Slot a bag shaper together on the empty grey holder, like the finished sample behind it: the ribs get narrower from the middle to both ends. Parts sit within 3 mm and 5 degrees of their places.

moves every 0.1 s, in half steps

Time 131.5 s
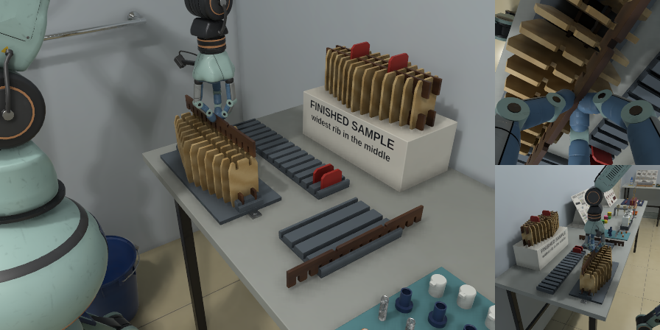C530 R477598477498600500585501553001t500489646i506505644m496505645e432474436

R500526500
R500522500
R498518501
R500512500
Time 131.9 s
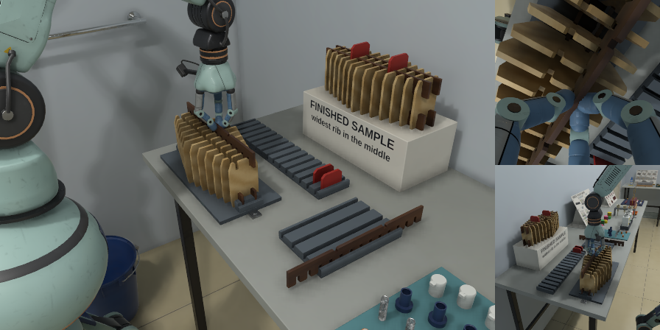C530 R477603477497600501585502552001t500489646i506505644m496505645e435476438

R500506500
R500504500
hold
hold
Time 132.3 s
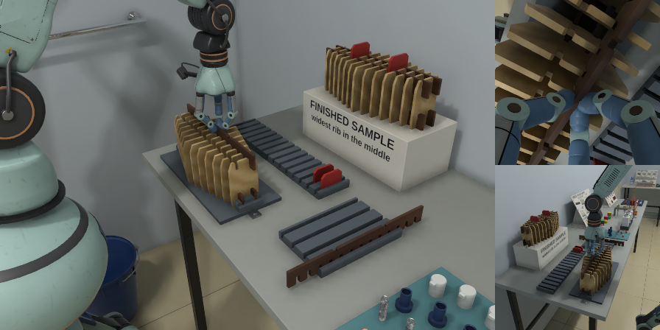C530 R477604477497600501585502552001t500489646i506505644m496505645e435476438

hold
Rt500513493i486491490m514490489
Rt500499500i499500500m501500500
Rt500498500i502501500m498501500
Rt500497500i503502500m497502500
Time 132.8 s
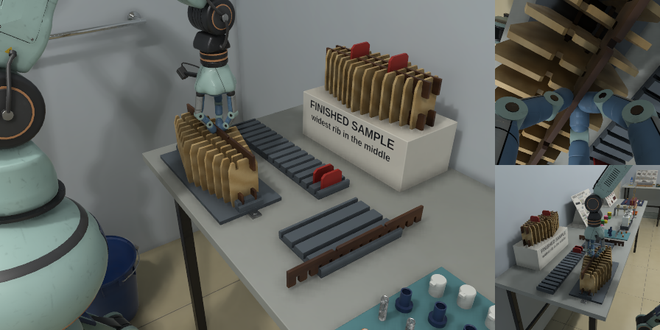C530 R477604477497600501585502552004t500487646i507506645m494506646e435476438

hold
hold
Ri502501501m496501501
Rt500499500i503501501m495501501
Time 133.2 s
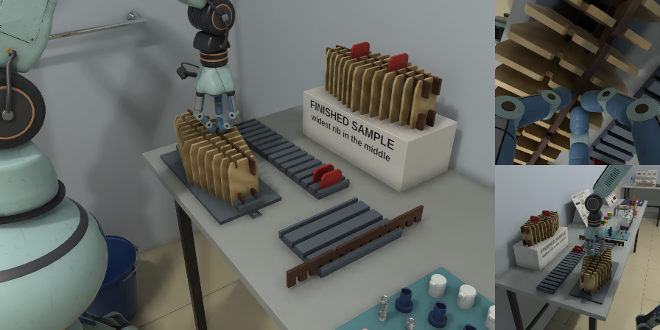C530 R477604477497600501585502552010t500485646i509507645m491507645e435476438

Ri504501502m495501501
hold
Ri503500501
Rm499500500
hold
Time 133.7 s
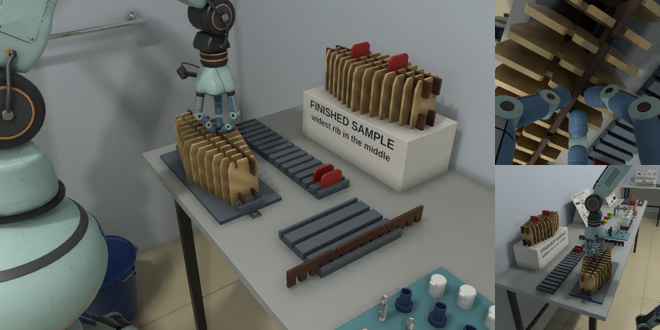C530 R477604477497600501585502552016t500484646i514508646m486508646e435476438

R505490494500498500500
R514472485500492500500
R529468469500482500500
R548484447500472500500
